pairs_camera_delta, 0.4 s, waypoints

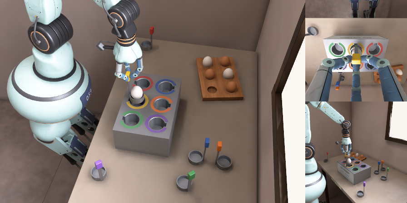R -79 -92 1199, 2 66 75, 66 -57 48, 11, tips 0 -18 146, 16 10 145, -4 3 145. Base. Camera 1088, -1 -66 -75

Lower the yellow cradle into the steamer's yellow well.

position x=+1 y=+8 z=+5 rotation rx=+0.0 ry=+1.3 rz=+1.5 grip=-11 thumb thumb_x=+0 thumb_y=+15 thumb_z=-7 index index_x=-18 index_y=-14 index_z=-12 middle middle_x=+14 middle_y=-7 middle_z=-9 | base forward=+0 left=+0 turn_left=+0.0
